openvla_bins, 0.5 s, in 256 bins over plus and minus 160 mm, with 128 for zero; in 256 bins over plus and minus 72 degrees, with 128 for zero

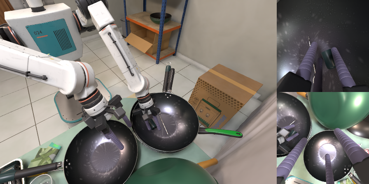R -67 154 444, 42 79 44, 23 38 -90, 88. L 87 178 648, 35 88 31, -93 35 7, 48. Camera 668, -1 -68 -73

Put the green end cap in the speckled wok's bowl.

128 128 128 128 128 128 193 116 82 98 128 128 128 105
